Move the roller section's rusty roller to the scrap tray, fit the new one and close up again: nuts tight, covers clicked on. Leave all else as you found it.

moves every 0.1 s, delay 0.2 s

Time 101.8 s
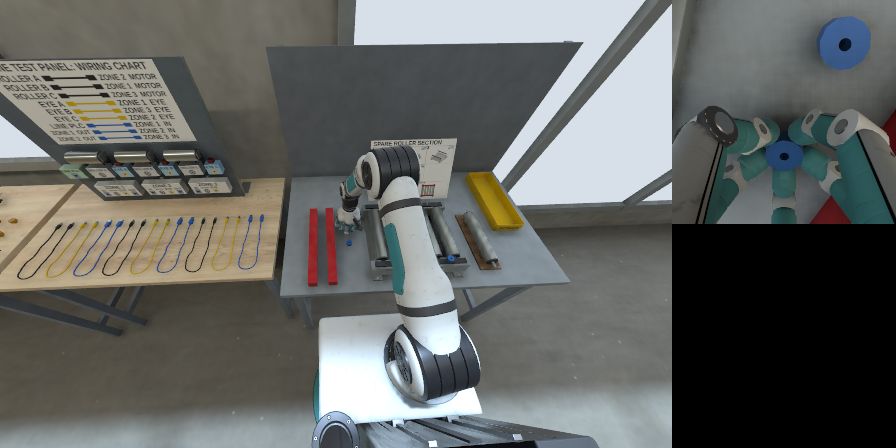C553 R511716401500600500411500546023t500480646i519494646m511516645r489515646l482494646e526576335

Rt500499500i501500500m500501500r500501500
Rt500499500r500501500l499499500
Rt500496500i503499500m502503500r498503500l497499500
R501497499t500494500i506498500m504505500r496505500l494498500
R501487499i506498500r496505500
R501475499t500497501m503503501l495499501
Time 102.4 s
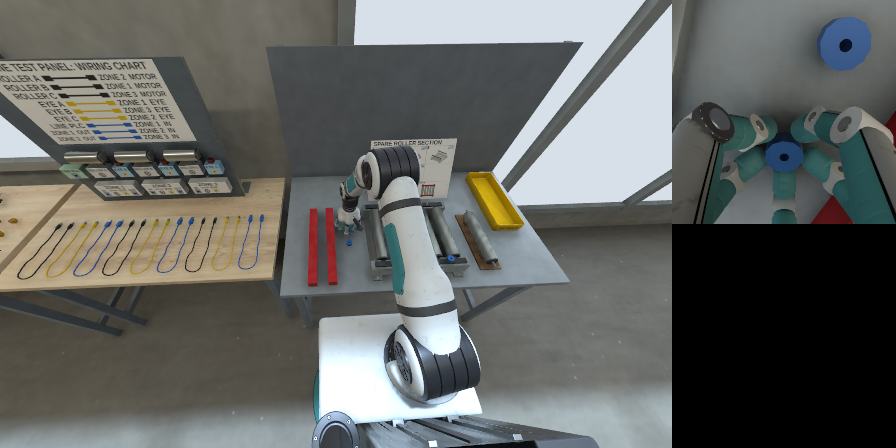C553 R511716401500600500411500546031t500476646i522493646m514519646r487519646l478493645e526576335

R502461501l497499501
R505453503500502500500
R511453508500512499500
R517460515499525498500
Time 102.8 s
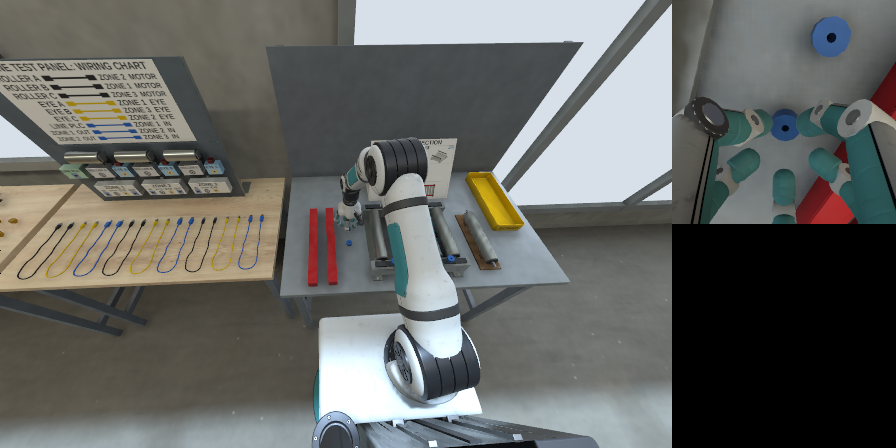C553 R511704401500600500411500546039t500473647i526492646m516522646r484522646l474492646e527570332

R523473521498538497500
R528484525498546495500
R529493526499549494500
R529497526500548494500
